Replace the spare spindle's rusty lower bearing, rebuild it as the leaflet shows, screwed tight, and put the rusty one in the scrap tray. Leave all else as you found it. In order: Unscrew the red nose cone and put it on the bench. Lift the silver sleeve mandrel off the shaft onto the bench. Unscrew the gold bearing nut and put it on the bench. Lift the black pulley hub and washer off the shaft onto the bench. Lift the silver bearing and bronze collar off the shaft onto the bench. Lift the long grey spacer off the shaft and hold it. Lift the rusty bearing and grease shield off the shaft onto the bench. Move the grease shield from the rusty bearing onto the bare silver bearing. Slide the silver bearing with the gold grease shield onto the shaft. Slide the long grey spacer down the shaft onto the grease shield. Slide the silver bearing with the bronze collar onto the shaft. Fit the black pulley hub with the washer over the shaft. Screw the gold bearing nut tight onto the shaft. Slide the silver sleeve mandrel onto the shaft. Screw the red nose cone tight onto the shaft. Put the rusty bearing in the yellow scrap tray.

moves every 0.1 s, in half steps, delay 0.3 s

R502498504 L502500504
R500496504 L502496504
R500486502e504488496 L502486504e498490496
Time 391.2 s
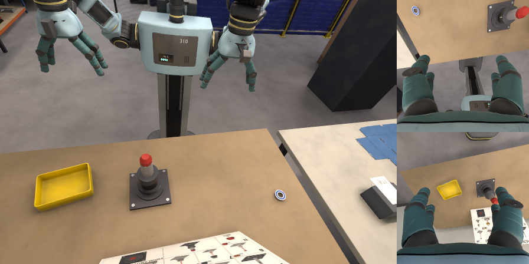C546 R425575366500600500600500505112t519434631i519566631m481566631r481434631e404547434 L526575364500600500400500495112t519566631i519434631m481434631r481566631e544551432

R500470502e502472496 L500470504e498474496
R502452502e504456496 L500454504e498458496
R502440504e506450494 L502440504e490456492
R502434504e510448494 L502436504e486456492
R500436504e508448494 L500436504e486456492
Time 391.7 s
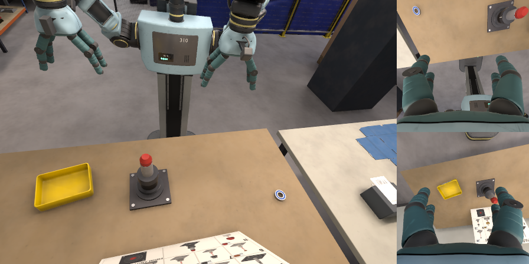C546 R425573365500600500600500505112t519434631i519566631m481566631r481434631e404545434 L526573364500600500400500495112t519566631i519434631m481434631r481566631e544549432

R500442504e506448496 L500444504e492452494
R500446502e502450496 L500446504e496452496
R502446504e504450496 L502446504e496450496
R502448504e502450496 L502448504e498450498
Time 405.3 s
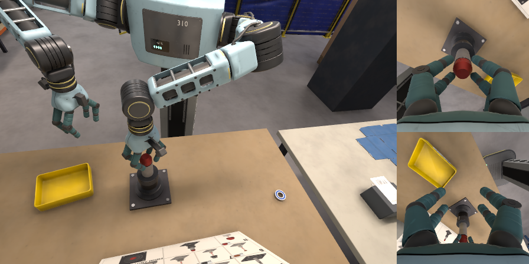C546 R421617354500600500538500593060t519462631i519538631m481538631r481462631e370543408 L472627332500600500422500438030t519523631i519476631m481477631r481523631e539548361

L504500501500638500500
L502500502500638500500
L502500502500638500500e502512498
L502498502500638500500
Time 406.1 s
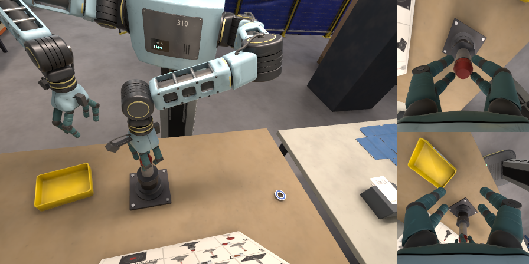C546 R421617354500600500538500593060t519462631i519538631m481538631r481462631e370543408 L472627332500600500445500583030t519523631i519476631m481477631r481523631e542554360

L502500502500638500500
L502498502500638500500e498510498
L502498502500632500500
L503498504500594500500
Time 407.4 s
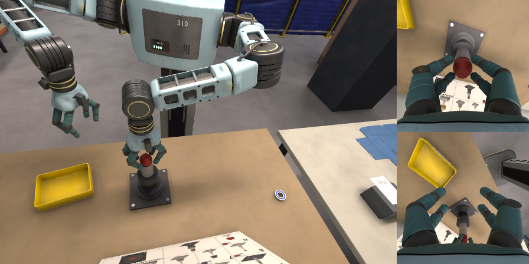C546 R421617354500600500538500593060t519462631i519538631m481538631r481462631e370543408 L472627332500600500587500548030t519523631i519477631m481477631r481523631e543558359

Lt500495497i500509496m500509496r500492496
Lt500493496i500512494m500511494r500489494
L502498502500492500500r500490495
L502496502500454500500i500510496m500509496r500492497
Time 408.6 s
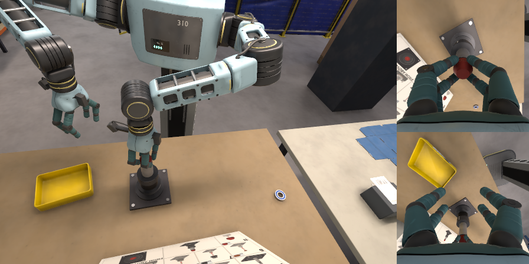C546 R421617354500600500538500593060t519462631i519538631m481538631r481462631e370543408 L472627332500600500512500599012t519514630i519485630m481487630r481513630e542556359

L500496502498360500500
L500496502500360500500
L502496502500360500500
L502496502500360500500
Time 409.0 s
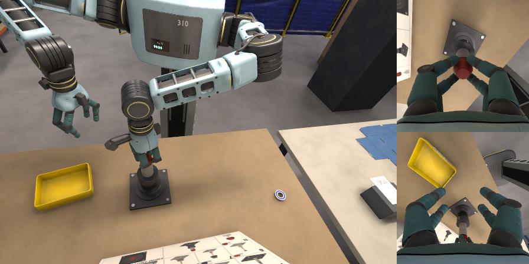C546 R421617354500600500538500593060t519462631i519538631m481538631r481462631e370543408 L472627332500600500435500576012t519514630i519486630m481487630r481513630e541554360

L502496502500360500500e490482504
L502496502500360498500
L502496502500360498500
L502496502500360498500
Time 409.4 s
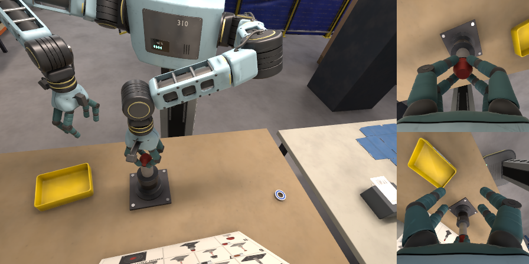C546 R421617354500600500538500593060t519462631i519538631m481538631r481462631e370543408 L472627332500600500400500503012t519514630i519486630m481487630r481513630e541552360

L502496502498360500500
L502496502498360500500e487478506
L502496502500360500500
L502496502500360500500
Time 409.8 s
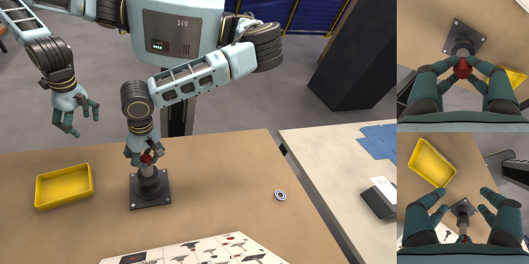C546 R421617354500600500538500593060t519462631i519538631m481538631r481462631e370543408 L472627332500600500431500428012t519513630i519486630m481487630r481513630e539548361

L502496502500360500500
L502496502500360500500
L502496502500360500500
L502496502500360500500e480476511
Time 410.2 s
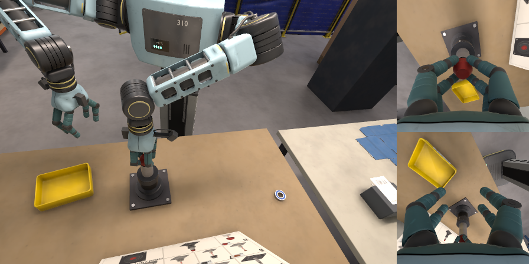C546 R421617354500600500538500592060t519462631i519538631m481538631r481462631e370543408 L472627332500600500507500400012t519513630i519486630m481487630r481513630e538545362

L502496502500368500500
L502496502500406500500
hold
hold
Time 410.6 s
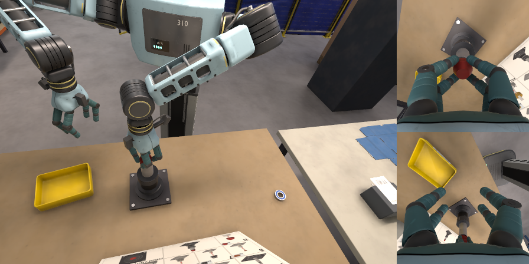C546 R421617354500600500538500593060t519462631i519538631m481538631r481462631e370543408 L472627332500600500579500438012t519514630i519486630m481487630r481513630e535541364

Lt500495498i500509496m500508497r500492497
hold
Lt500496498i500507497m500506498r500494498
L503496504500502500500t500498499i500503499m500502499r500498499
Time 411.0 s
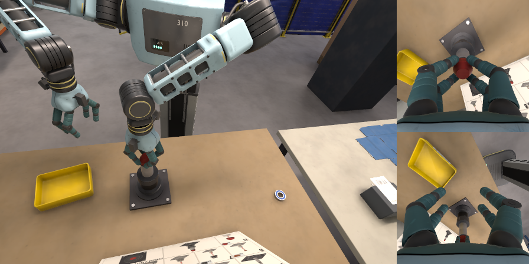C546 R421617354500600500538500593060t519462631i519538631m481538631r481462631e370543408 L472627332500600500594500465013t519514630i519485630m481487630r481513630e533539365

L503496504500506500500t500501500i500499500m500499500r500501500
L503496504500508500500t500503500i500497500m500497500r500503500
L503498504500516500500t499505500i500496500m500495500r500504500
L503498504500552500500t499508500i500493500m500492500r500507500
L503498504500592500500m500492500r500508500
L502500502500624500500t500504501i500497501m500495501
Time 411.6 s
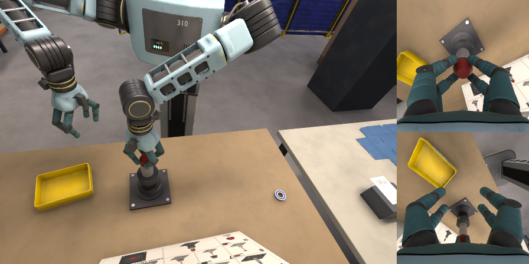C546 R421617354500600500538500593060t519462631i519538631m481538631r481462631e370543408 L472627332500600500593500462017t519516630i519483630m481485630r481516630e534539365

L502500502500634500500t500501501r500502501
L502500502500638502500
L502498502500638500500
L502500502500638500500
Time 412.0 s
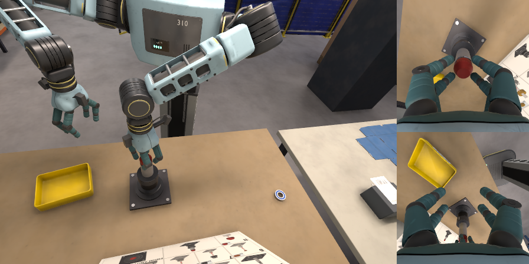C546 R421617354500600500538500593060t519462631i519538631m481538631r481462631e370543408 L472626332500600500560500420030t519523631i519477631m481477631r481524631e535541364

L502500502500638500500
L503500504500638500500
L505498503500638502500e507516495
L504498501500638502500
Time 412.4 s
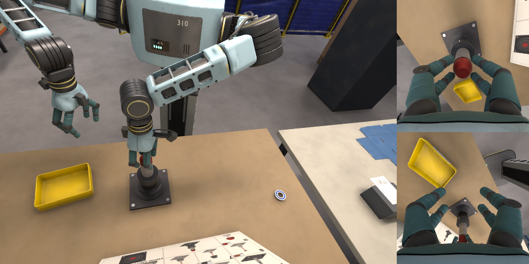C546 R421617354500600500538500593060t519462631i519538631m481538631r481462631e370543408 L472627332500600500482500402030t519523631i519477631m481476631r481523631e538545362

L502498502500638502500
L502500502500638500500
L502500502500638500500
L502500502500638500500
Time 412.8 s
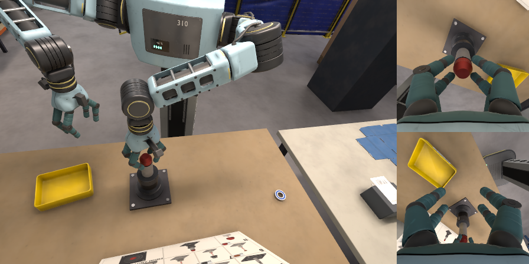C546 R421617354500600500538500593060t519462631i519538631m481538631r481462631e370543408 L472626332500600500416500446030t519523631i519477631m481476631r481523631e540548361

L502498502500638502500
L503498504500638502500e504512497
L503498504500640502500
L503500504500640500500
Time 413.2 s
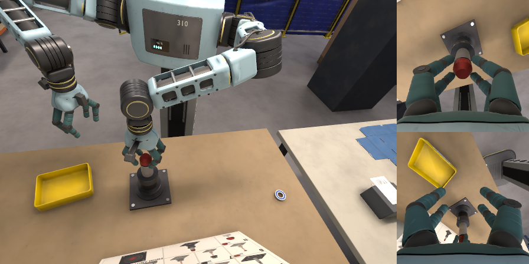C546 R421617354500600500538500593060t519462631i519538631m481538631r481462631e370543408 L472627332501600500403500526030t519523631i519477631m481476631r481523631e541552360

L502500502500638500500
L502500502500638500500
L502498502500638502500
L502498502500638502500e504508499
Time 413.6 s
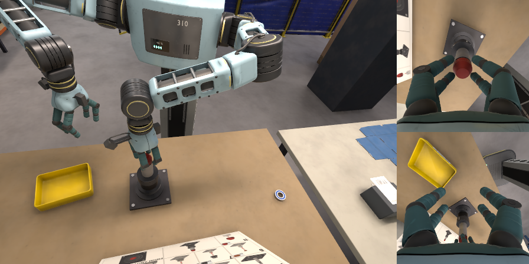C546 R421617354500600500538500593060t519462631i519538631m481538631r481462631e370543408 L472627333500600500454500589030t519523631i519477631m481476631r481523631e542554360

L502500502500638500500
L502500502500638500500
L502500502500630500500
L502498502500592500500
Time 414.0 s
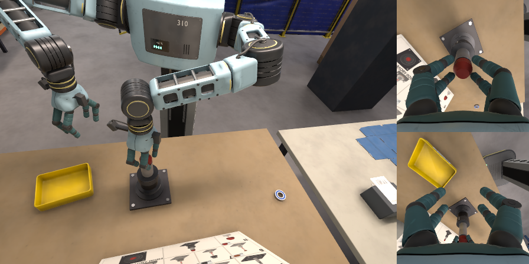C546 R421617354500600500538500593060t519462631i519538631m481538631r481462631e370543408 L472627332500600500534500594030t519523631i519477631m481476631r481523631e542556359

L502498502500548500500
hold
hold
hold
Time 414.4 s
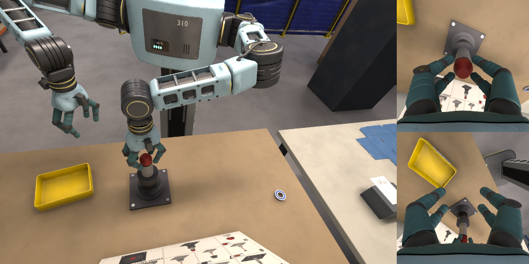C546 R421617354500600500538500593060t519462631i519538631m481538631r481462631e370543408 L472627332500600500586500551030t519523631i519477631m481476631r481523631e543557359

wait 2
Lt500488500i500512500m500513500r500488500
hold
Lt500498499i500504499m500504499r500496499
Lt500496497i500508496m500507496r500492496
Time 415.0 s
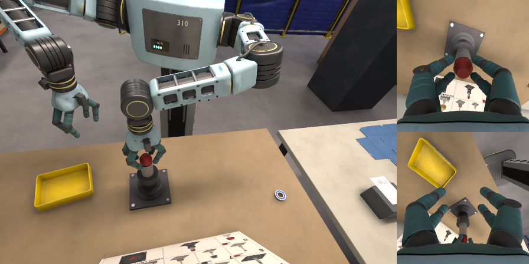C546 R421617354500600500538500593060t519462631i519538631m481538631r481462631e370543408 L472627332500600500587500549029t519523631i519478631m481477631r481523631e543558359

Lt500493496i500513494m500511494r500487494
Li500512495
L503498504500476500500m500509497r500489496
L503498504500432500500
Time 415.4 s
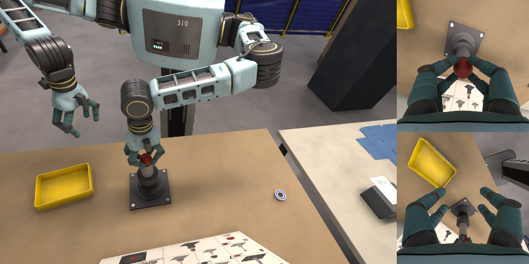C546 R421617354500600500538500593060t519462631i519538631m481538631r481462631e370543408 L472627332500600500587500549014t519516630i519485631m481485630r481515631e543558359

L503498504500390500500
L503498504498368500500i500511495m500510496r500489495e498488502
L503498504498362500500t500492498i500513495m500512496r500487495
L503496504498360500500t500491497i500515494m500514495r500485494
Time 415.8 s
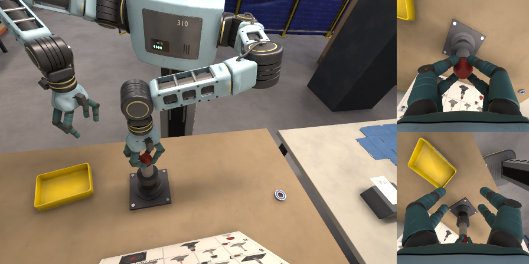C546 R421617354500600500538500593060t519462631i519538631m481538631r481462631e370543408 L472627332500600500574499567012t519515630i519486630m481486630r481514631e543558359

L503496504500360502500i500516493m500514494r500485493
L503498504500360502500e498486502
L503498504500360500500
L503496504500360500500m500514494
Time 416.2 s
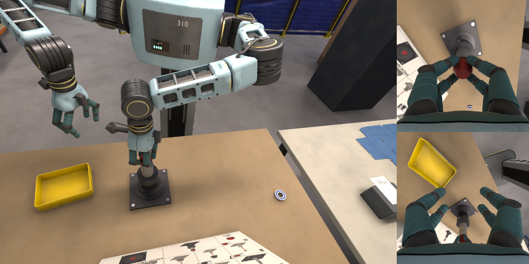C546 R421617354500600500538500593060t519462631i519538631m481538631r481462631e370544408 L472627332500600500502500600012t519514630i519486630m481486630r481514630e542556360

L502498502500360500500
L502498502500360500500
L503496504500360500500
L502496502500360500500e490482504
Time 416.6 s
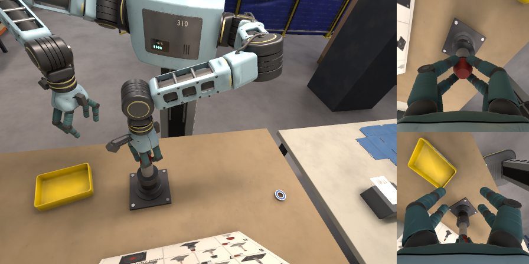C546 R421617354500600500538500592060t519462631i519538631m481538631r481462631e370543408 L472627332500600500427500569011t519514630i519486630m481487630r481514630e542553360

L502498502500360500500
L502498502500360500500
L503498504500360500500
L502496502500360500500
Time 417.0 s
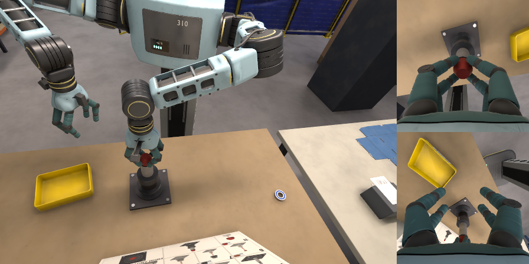C546 R421617354500600500538500593060t519462631i519538631m481538631r481462631e370543408 L472627332500600500400500492011t519514630i519486630m481487630r481514630e541551360

L502496502500360500500
L502498502500360500500e485480507
L502498502500360500500
L503496504500360500500
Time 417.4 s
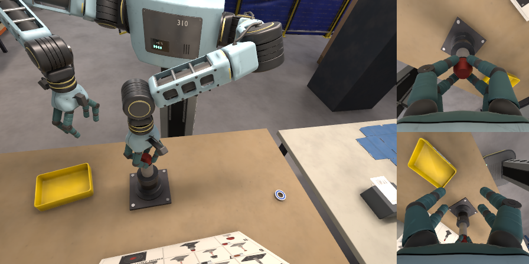C546 R421617354500600500538500593060t519462631i519538631m481538631r481462631e370543408 L472627332499600500439500421011t519514630i519486630m481487630r481514630e540548361

L502496502500360500500
R502498502 L503498504502360500500
L503496504500360500500
L503498504500360500500
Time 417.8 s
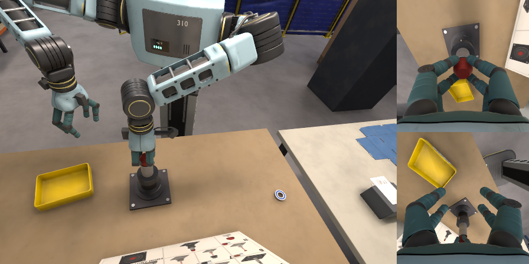C546 R421617354500600500538500593060t519462631i519538631m481538631r481462631e370543408 L472627332500600500518500402011t519514630i519486630m481487630r481514630e538544362

L503498504500386500500
L503496504500430500500
hold
hold
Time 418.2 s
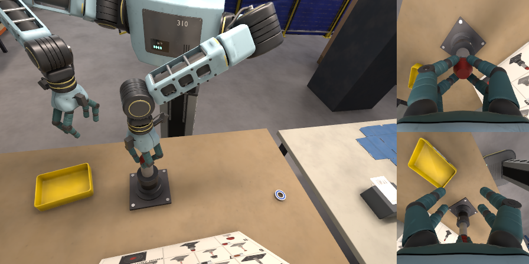C546 R421617354500600500538500593060t519462631i519538631m481538631r481462631e370543408 L472627332500600500585500447011t519514630i519486630m481487630r481514630e536541364

Lt499494498i501513495m501511496r501487495
Lt499495498i501511496m501508497r501490496
Lt500498499i500505498m500504498r500495498
L503498504500504500500t501500500i500501500m500501500r500499500
L503498504500508500500t500502500i500498500m500498500r500502500
L505498503500510500500t500504500i500496500m500496500r500504500
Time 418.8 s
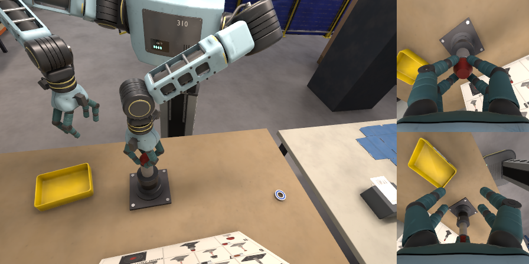C546 R421617354500600500538500593060t519462631i519538631m481538631r481462631e370543408 L472626332500600500594500465012t519514630i519486630m481486630r481514630e535539364

L505498503500532502500t499506500i500493500m500493500r500506500
L504498501500572502500t499507500i500493500m500492500r500507500e505510495
L502500502500610500500i500495500r500505500
L502500502500632500500t500502501m500497501r500502500
